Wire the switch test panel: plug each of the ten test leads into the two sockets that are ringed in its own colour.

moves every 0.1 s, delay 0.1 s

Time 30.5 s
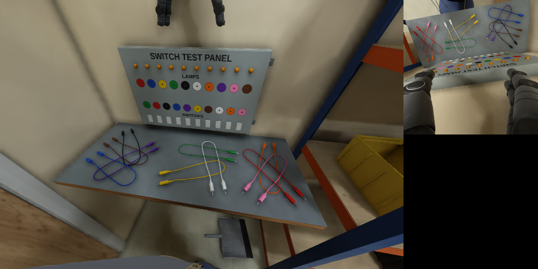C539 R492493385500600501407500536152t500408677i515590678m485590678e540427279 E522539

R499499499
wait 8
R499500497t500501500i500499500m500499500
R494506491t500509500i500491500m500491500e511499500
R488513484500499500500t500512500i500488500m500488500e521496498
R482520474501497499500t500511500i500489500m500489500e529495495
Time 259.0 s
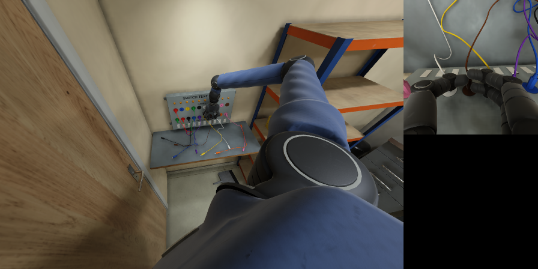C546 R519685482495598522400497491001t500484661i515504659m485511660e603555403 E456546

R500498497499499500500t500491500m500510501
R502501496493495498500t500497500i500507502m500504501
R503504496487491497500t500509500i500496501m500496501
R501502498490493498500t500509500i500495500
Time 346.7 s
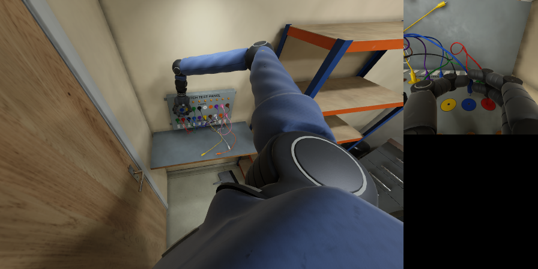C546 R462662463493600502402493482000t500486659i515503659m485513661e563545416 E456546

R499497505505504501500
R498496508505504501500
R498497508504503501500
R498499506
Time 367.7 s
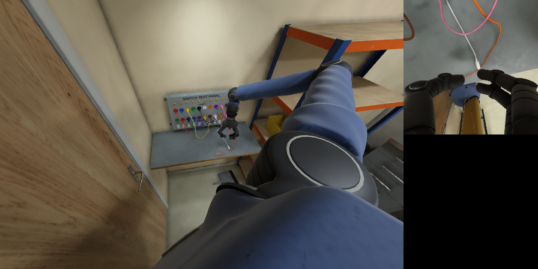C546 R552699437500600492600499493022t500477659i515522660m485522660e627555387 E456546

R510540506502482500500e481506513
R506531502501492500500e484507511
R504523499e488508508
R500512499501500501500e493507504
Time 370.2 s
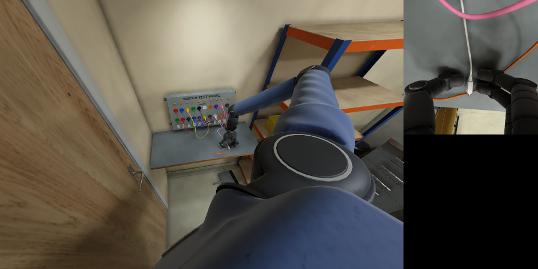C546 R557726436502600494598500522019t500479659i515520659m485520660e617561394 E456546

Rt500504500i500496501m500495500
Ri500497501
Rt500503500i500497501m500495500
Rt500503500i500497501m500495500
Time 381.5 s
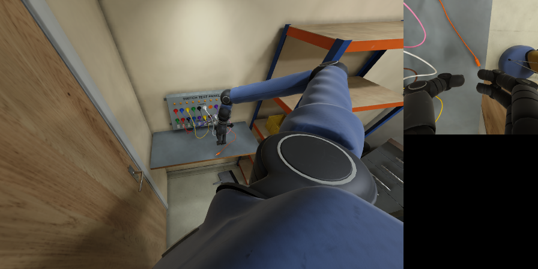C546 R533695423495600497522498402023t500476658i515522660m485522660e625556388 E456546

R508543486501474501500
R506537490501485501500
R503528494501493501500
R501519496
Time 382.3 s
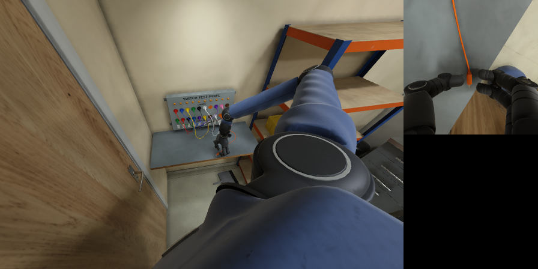C546 R537719418495600497554500416023t500476658i515522660m485522660e619561393 E456546

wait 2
R500508500500496500500
R500517501500493500500
R500517500500495500500e486505509
R500513499t500503500i500496500m500497500
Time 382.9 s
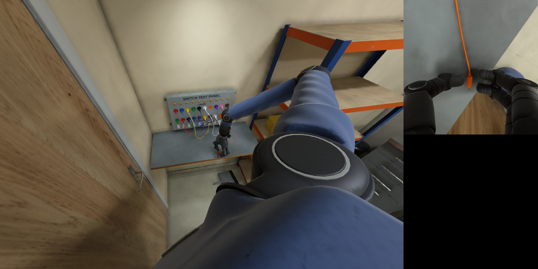C546 R537723419495600496558499419023t500476658i515522660m485522660e616562394 E456546

R500506499t500504500i500495500m500496500
R501502498t500504500
Rt500503500i500496501m500496500
Rt500503501i500497502m500496501
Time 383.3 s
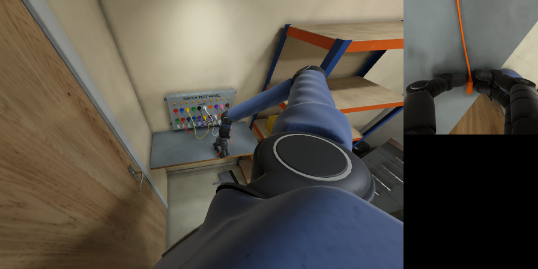C546 R537726419496600496560499420016t500480658i515518659m485519659e614562396 E456546

Ri500497502m500496501
Rt500503500i500497501m500495500
Rt500503500i500496501m500495500
Rt500504500i500496501m500495500
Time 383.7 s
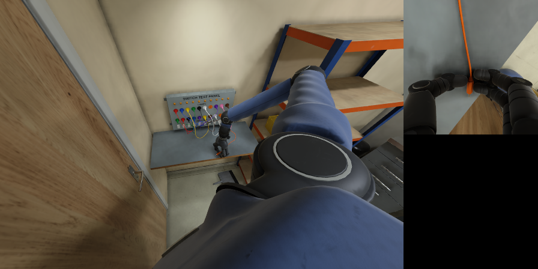C546 R537726419496600496560500420009t500483658i515514659m485515660e614562396 E456546

Rt500498501m500501500
Ri500496501
Ri500496501m500501499
Ri500496501
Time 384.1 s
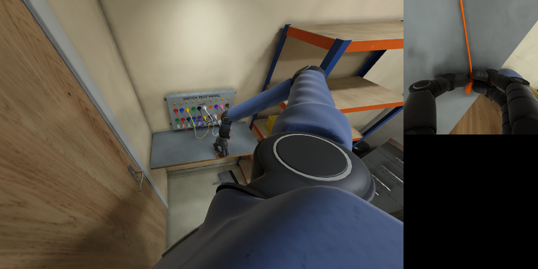C546 R537726419496600496560499420007t500483658i515510659m485515660e614562396 E456546

Ri500496501
Ri500496501
Ri500496501
Ri500496501
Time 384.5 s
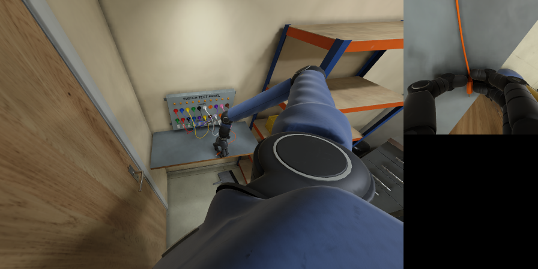C546 R537726419496600496559499420006t500482658i515507659m485515660e614562396 E456546

Rt500501500i500501501
Rt500509496i500495497m500493497
Rt500516491i500490493m500487493
Rt500520488i500485491m500483491
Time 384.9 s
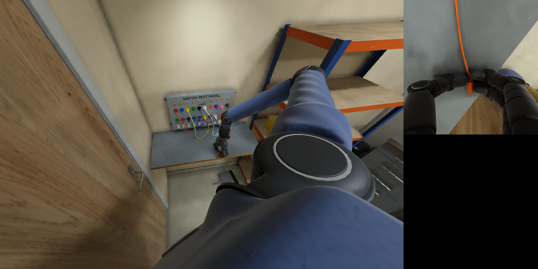C546 R537726419496600496559499420005t500483658i515506659m485515660e614562396 E456546

hold
Rm500483491
Rt500517490i500486492
R500497499
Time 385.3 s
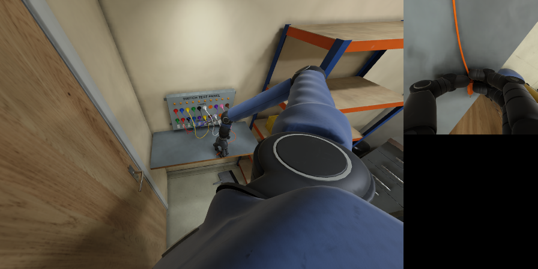C546 R537726419496600496560499420001t500486656i515505658m485514660e614562396 E456546

R500490499
R500478499
R500465499500501500500t500514492i500488494m500486493
R500454501500507500500
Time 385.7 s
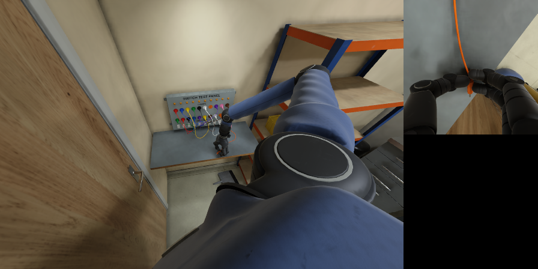C546 R537720419495600496559500420000t500486657i515505659m485513660e616561394 E456546

R499446504500519500500t500516490i500487492m500485492
R498441506500530499500t500518489i500485491m500483491
R498441509499538498500t500519488i500484490m500482490
R497443512499542498500
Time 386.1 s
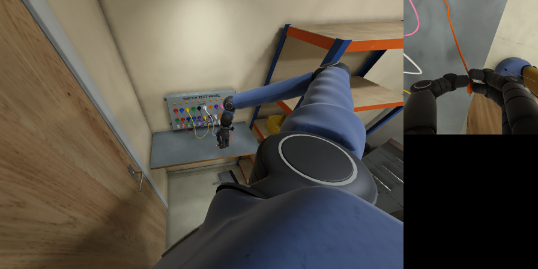C546 R536696422494600498530500405000t500486658i515504659m485513660e627556387 E456546

R495447516499544499500t500519487
R493451520499545499500
R491454523499545499500
R489455526499545499500
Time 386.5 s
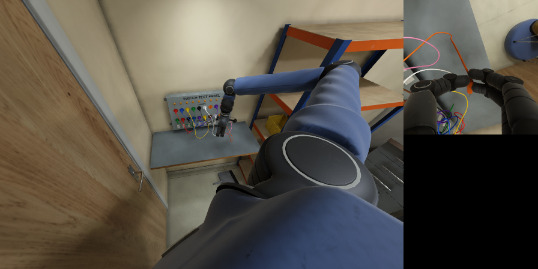C546 R534674430494600501465499406000t500486658i515504660m485513660e631553384 E456546

R488456530499545499500
R487460535499544499500
R485467542499542499500
R484479548499536499500
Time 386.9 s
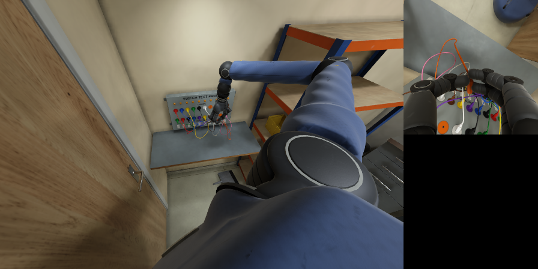C546 R529657444496600503414498449000t500486658i515504660m485513660e626551388 E456546

R484494550500527499500
R486506546500517499500
R490513537501508499500
R493515527
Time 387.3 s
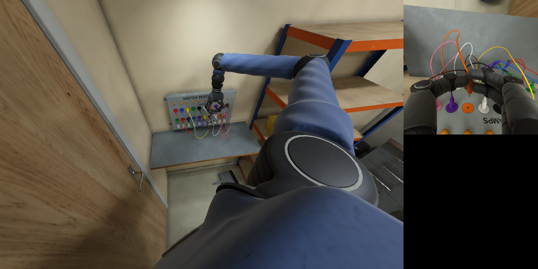C546 R523656465498600502402498482000t500486658i515504660m485513660e612551398 E456546

R496513519
R498510511
R500505505501499500500t500519488m500483490
R500501501t500517489i500486491m500484491e495486504
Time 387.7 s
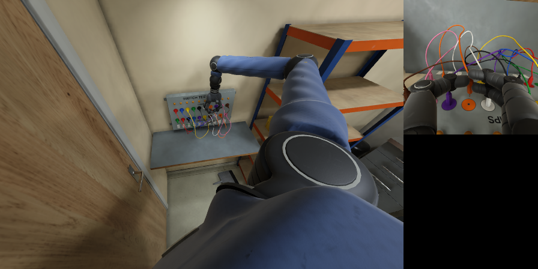C546 R521662473498600503401499483000t500486658i515504660m485513660e604553402 E456546

Rt500514492i500489493m500487493e496485504
Rt500515491i500488493m500486493
Rt500514492
hold
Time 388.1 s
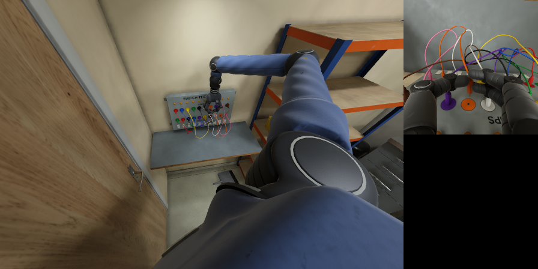C546 R521662474498600503402499482000t500486658i515504660m485513661e603549402 E456546

Rt500515491
hold
R499497500501501500500
R499497504501502500500
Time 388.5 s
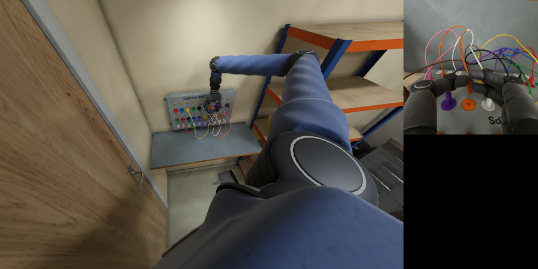C546 R521662474498600503402499483000t500486658i515504660m485512661e603549402 E456546

R499497508501503500500
R498498510
R498498508501501500500
R499499505
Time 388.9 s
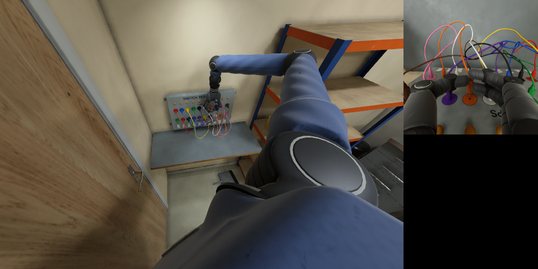C546 R520662478498600504401499486000t500486658i515504660m485512661e601549403 E456546

R499500503
R499500502
R499500502
R499498502
